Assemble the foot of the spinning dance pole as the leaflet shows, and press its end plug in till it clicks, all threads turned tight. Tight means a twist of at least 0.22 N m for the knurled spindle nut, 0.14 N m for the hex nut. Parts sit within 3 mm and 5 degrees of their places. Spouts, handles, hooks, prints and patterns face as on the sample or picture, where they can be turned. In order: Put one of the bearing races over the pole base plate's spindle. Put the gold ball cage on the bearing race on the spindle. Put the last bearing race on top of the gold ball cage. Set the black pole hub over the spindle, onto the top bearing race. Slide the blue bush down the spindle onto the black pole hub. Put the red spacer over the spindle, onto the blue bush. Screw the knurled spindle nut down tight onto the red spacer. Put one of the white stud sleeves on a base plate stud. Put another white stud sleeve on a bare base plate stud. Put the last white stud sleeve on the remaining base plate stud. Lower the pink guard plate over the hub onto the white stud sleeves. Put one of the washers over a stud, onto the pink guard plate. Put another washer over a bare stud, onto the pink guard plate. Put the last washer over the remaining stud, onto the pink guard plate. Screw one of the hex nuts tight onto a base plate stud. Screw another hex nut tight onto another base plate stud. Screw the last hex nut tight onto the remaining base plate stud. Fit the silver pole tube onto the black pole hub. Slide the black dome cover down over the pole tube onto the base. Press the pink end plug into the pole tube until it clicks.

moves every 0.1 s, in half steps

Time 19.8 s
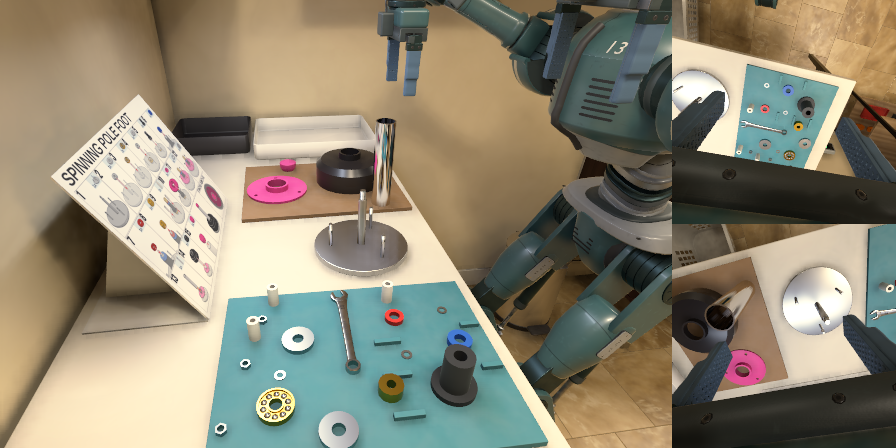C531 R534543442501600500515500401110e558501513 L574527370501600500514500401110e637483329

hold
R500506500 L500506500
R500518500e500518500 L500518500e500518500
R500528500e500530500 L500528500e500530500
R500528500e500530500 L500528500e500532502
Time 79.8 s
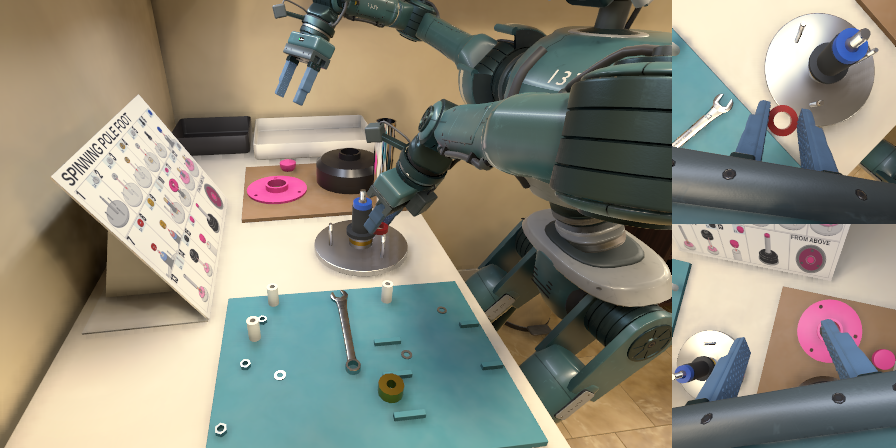C531 R478555466459587471443500582071e553522534 L520588398466587535572500570028e548520305

L481454592500490500500e449464589
L482456590502492502500e458470588
L480460590502492502500e464474589
L483470584502492500500e470482584
L489498557e480496564
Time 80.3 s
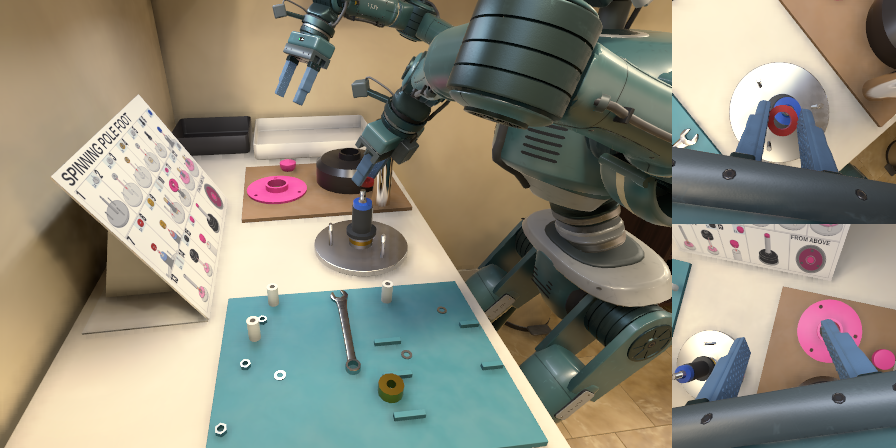C531 R478555466459586471443500582071e553522534 L515578421463587533566500575028e537512328

L494522527500498500500
L497524508
hold
hold
hold
L500510498
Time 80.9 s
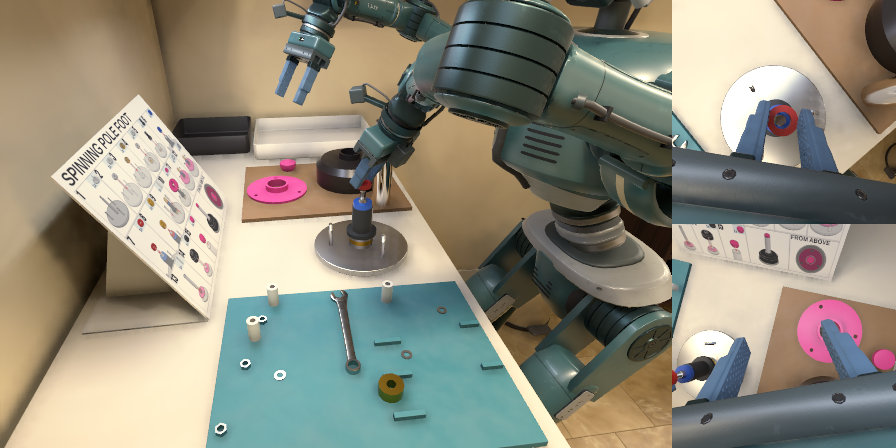C531 R478554466459586471443500582071e553522534 L515582423463587532566500576028e535514333

L500520498
L500530498
L500532500
L500528500
L500520500
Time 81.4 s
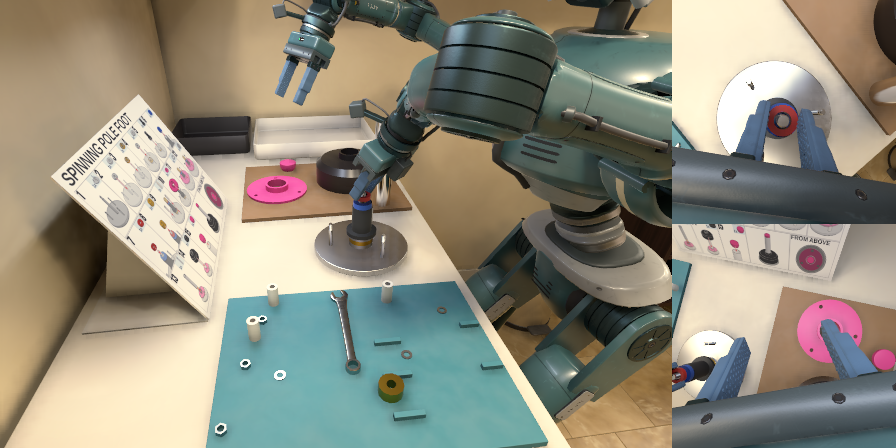C531 R478554466459586471443500582071e553522534 L515588422462587532566500576028e534517334

L500512500
hold
L500502500500500500500
hold
L500500500
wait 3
L500500500500500500510
hold
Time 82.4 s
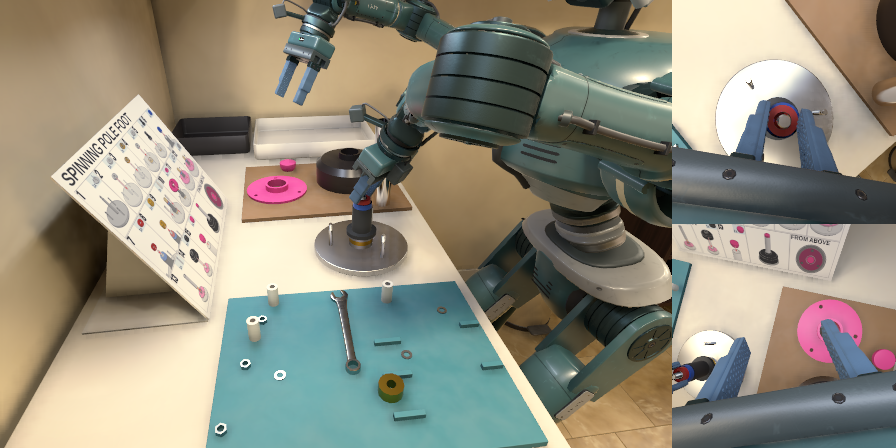C531 R478554466459586471443500582071e553522534 L515589422462587533566500576028e534518334

hold
hold
hold
L507488491
L515474480500502500500
L515478454497510495500
